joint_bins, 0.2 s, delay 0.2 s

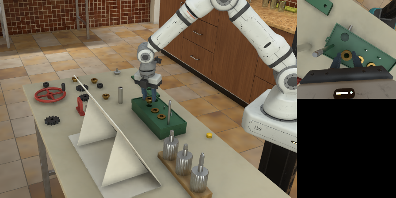R joints 62 41 97 -12 47 -65, 290 -502 91, -17 -1 -98, -20 98 3, 34. Torso joints 510. Base. Camera 1324 315 776, -69 -55 -47, -64 77 4

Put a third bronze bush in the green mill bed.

129 127 131 130 123 121 1 128 128 128 128
